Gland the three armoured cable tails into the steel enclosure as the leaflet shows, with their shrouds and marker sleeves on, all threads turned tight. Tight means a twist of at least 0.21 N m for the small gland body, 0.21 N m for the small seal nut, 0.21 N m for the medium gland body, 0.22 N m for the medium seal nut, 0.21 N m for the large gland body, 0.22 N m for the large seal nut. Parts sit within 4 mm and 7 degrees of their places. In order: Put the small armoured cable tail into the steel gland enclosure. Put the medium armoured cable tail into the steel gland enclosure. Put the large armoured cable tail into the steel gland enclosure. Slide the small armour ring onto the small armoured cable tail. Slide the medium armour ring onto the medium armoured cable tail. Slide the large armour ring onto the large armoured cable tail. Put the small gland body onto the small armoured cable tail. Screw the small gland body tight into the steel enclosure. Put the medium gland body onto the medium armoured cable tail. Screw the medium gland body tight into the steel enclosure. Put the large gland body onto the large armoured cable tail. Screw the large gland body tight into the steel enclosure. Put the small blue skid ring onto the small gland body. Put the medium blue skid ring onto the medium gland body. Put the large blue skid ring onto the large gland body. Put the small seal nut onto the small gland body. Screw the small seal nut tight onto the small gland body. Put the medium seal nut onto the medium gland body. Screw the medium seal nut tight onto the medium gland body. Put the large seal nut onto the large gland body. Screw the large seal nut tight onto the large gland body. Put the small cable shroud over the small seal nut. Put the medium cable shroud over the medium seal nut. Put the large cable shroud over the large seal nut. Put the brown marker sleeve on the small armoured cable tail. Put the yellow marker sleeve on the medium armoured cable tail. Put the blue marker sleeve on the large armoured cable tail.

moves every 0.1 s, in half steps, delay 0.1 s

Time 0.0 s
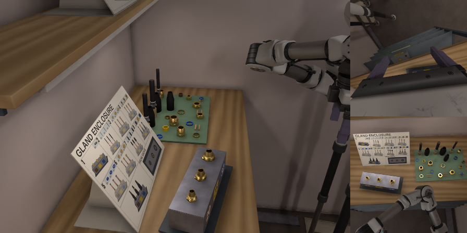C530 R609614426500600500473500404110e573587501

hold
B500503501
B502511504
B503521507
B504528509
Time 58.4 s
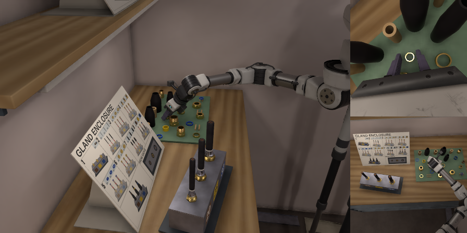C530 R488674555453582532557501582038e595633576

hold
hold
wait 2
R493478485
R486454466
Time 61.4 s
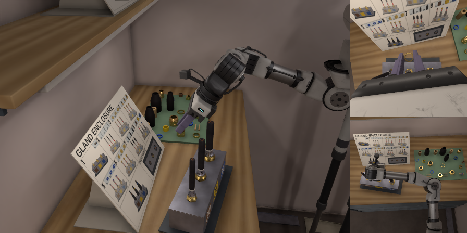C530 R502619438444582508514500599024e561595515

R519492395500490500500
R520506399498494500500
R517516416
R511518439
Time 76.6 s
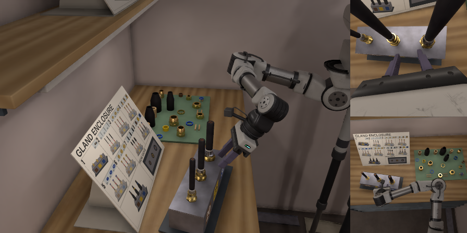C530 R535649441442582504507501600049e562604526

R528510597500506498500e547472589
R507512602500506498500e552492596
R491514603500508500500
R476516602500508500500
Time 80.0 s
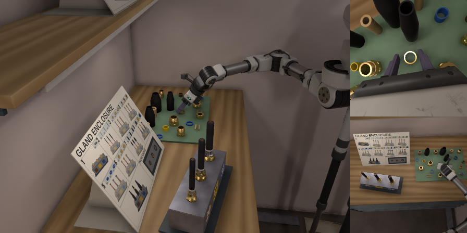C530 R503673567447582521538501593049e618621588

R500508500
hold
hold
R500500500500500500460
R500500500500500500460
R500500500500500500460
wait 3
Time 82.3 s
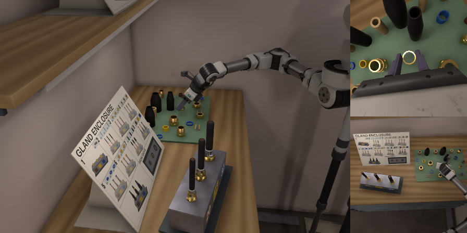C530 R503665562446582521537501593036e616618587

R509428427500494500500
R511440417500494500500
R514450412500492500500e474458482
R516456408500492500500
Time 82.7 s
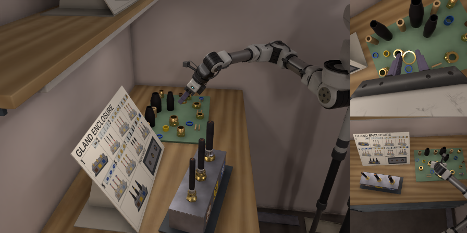C530 R506650547445582519533500594036e613609585

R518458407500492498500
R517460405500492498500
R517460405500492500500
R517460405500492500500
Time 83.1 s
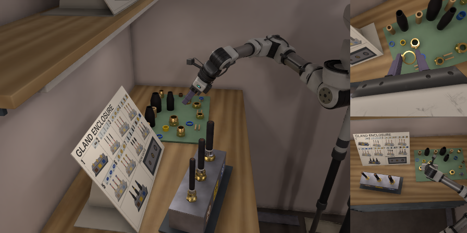C530 R510641527445582516528500596036e606601580

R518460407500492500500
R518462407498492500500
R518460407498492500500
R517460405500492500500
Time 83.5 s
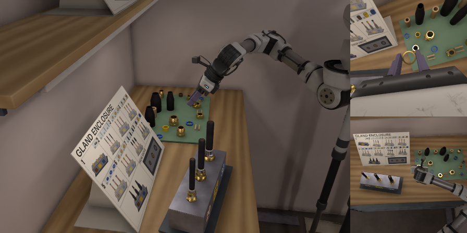C530 R514632507444582513522500598036e598594573

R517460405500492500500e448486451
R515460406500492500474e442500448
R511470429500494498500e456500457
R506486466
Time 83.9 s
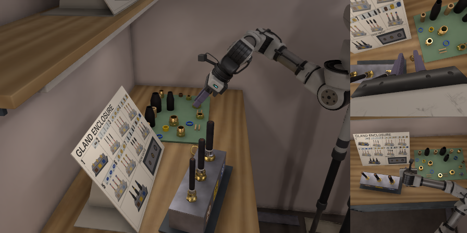C530 R518624487443582509516500599026e587590562

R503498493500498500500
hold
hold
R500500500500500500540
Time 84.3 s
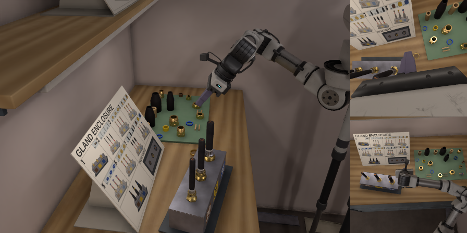C530 R519622483443582508514500599000e585590560

R500500500500500500540
R500500500500500500540
R500500500500500500540
R500500500500500500540
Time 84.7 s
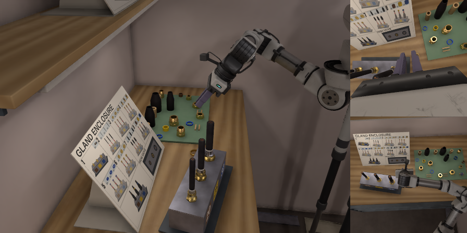C530 R519622483443582508514500599023e585590560

R500500500500500500540
R500500500500500500535
hold
hold
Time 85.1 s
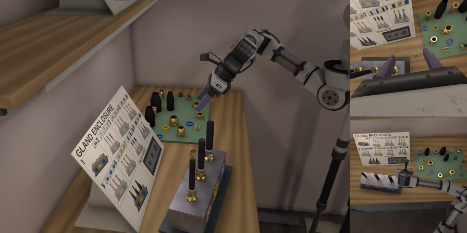C530 R519622483443582508514500599079e585590560

hold
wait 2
R495512515500508500500
R488524533500516500500
R479538553500516500500
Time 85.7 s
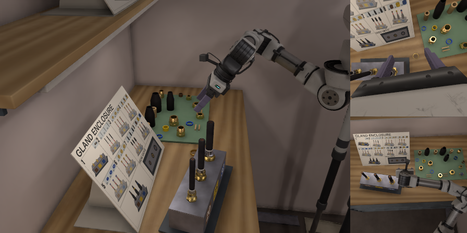C530 R518624485444582511518500598080e585590560

R472544570500514500473
R470548579500510500500
R470550581500510500500
R470550581500510500500
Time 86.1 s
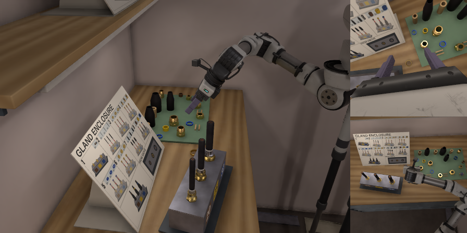C530 R512633500445582516527500596080e589595566

R470548579500510500500
R470548579500508500500
R470550579500508500500
R472552578500510502500
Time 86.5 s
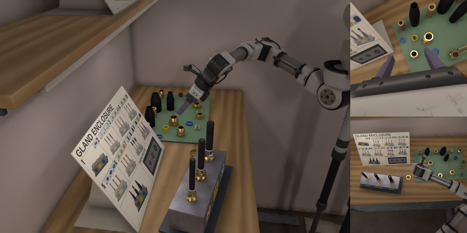C530 R505644517447582519534500594072e594602572

R471552576500508502500
R471554574500506500500
R472554570500506500500
R476548557
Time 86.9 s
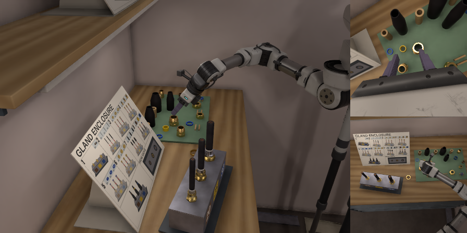C530 R498655533448582522539501592053e598609577

R483536542
R492518522
hold
R500500500
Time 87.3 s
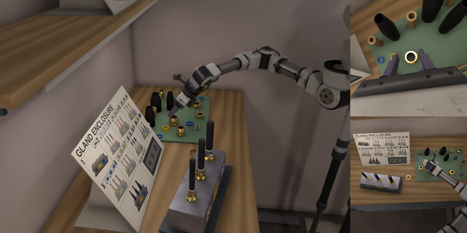C530 R495662540447582523540501592053e599614579

hold
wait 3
R500516500
R500534500
R502542500
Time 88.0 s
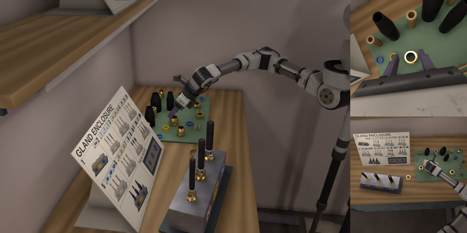C530 R495664540448582523540501592053e599615579

R502536500
R500526500
R500516500
R500508500
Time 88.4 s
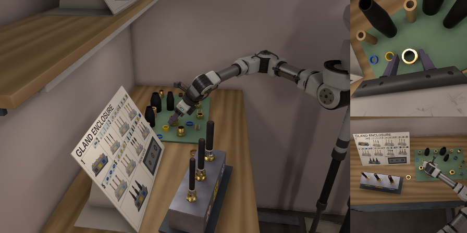C530 R495671540447582523540501592053e599619579

hold
hold
R500500500500502500460
R500500500500502500460
R500500500500500500460
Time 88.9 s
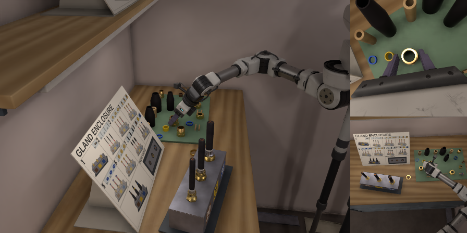C530 R495671540448582523541501591053e599619579

hold
hold
R500500500500500500460
R500500500500500500490
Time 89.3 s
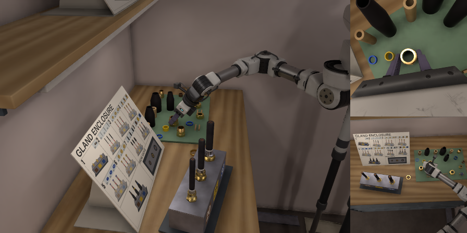C530 R495671540448582523541501591041e599619579

R500500500500500500490
R500500500500500500490
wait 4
R501480504
R502462512
R506462533
R509478557
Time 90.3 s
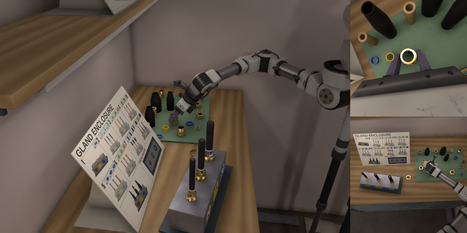C530 R496667541448582523541500591041e600617579

R509506570
R509530572
R512528563
R513514550
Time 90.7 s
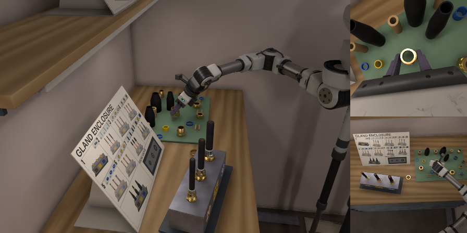C530 R497668555448582523541501591041e607618583

R509508529
R504510509
R500508502
hold
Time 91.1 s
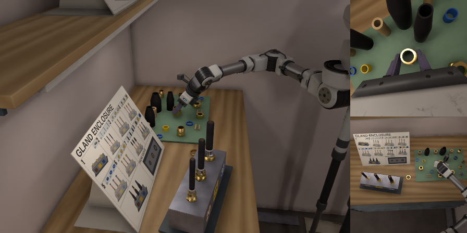C530 R499671562447582523541501591041e611620585

R500500500
hold
R500500498500500500511
hold
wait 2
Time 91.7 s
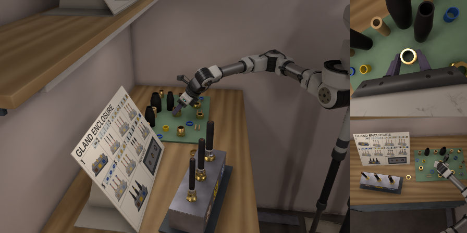C530 R499671562448582523541501591041e611620585

hold
hold
hold
hold
R500480500
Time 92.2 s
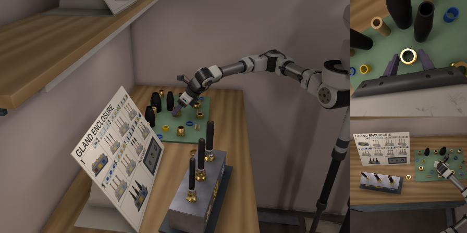C530 R499671562447582523541501591052e611620585

R500458498
R496436491500498500500
R489430476500494500500
R481454451500488500500
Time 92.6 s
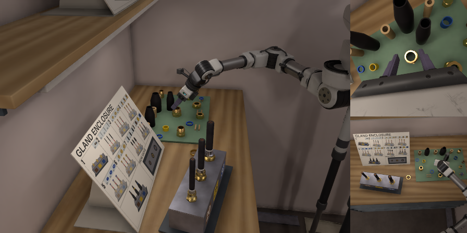C530 R498661560447582522540501592052e611616585

R473488430500484500497
R473526430500484500500
R477552443500488500500
R487556464
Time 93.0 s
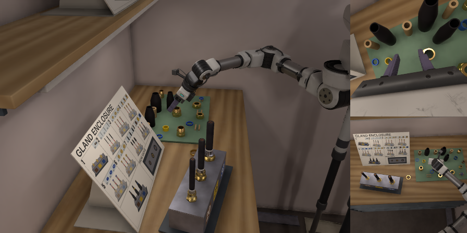C530 R493661547445582517530500596049e604614581

R494544481
R498524490
hold
R500500500
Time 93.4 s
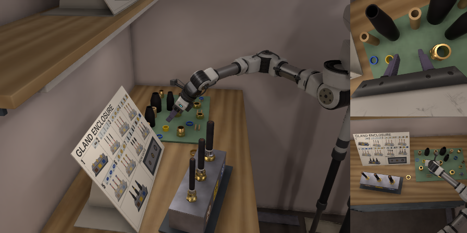C530 R492669543445582516528500596049e601619580

hold
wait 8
R509490482
R519478462
R530468442500498500500
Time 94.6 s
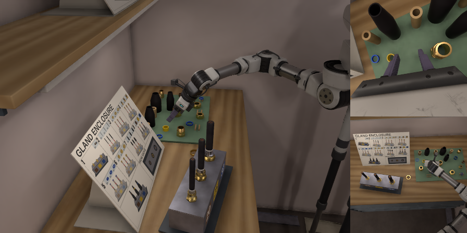C530 R493667540445582516528501596049e601619580

R538468428500496500500
R540474417500494500500
R539484414500492500500
R537496412500490500500
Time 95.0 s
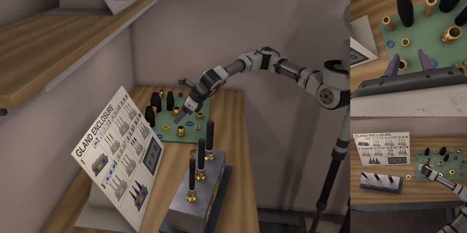C530 R502661525444582514525500597049e599615579

R537506412500488498500
R534516410500486498500
R535526412500486500500
R533530413500486500500
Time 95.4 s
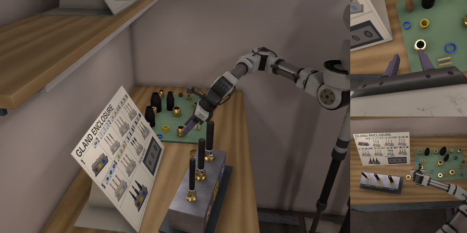C530 R510663506443582509516500599049e594614575

R529530415500486500500
R518530434500490500500
R510530455500494498500e473508476
R504518477
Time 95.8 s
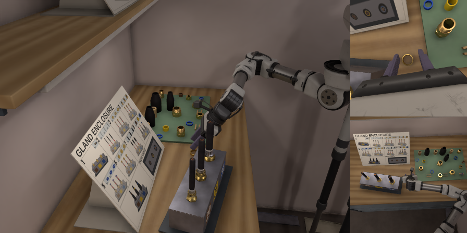C530 R515670490443582505508500600049e586617569

R501506492
hold
hold
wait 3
R500516500
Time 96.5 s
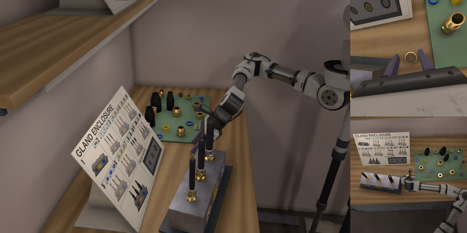C530 R515671488443582504507500600049e585617568

R502530500
R500528500
R500518500
R500508500
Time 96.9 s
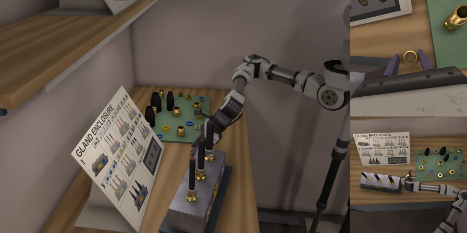C530 R515676488443582504507500600049e584620567

hold
hold
R500500500500500500460
R500500500500500500460
R500500500500500500460
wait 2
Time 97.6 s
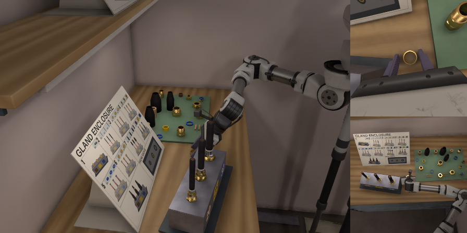C530 R515677488443582504507500600049e584620568

R500500500500500500463
hold
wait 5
R503476493
R504448487
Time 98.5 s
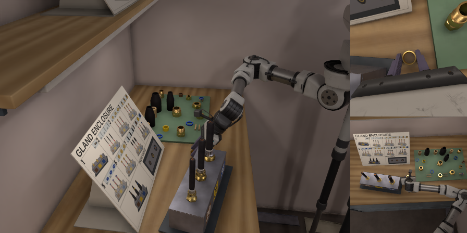C530 R515677488443582504507500600036e584620568

R507422480
R508408476
R507402474
R507400474
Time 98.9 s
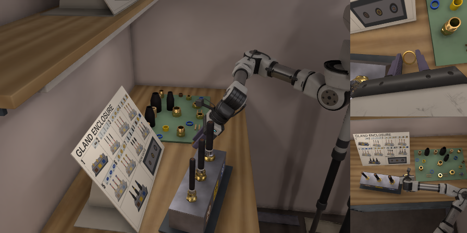C530 R517662484443582504507500600036e583613565

R507400474
R507402474
R507402472
R508404468
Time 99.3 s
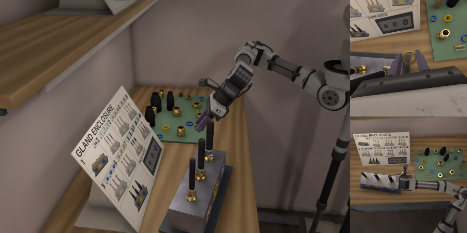C530 R519640479443582504507500600036e581602561

R510410455
R512418445
R516440430
R518468421
